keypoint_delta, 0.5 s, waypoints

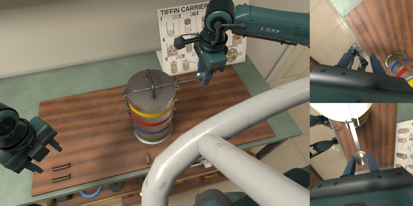R 142 479 418, 1 100 0, -23 0 97, 33. L -286 510 171, 0 100 0, 53 0 85, 55. Base. Camera 748, -1 83 55, 100 2 0

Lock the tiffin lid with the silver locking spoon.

R482500495491500532506500467 L500500500 B500500500
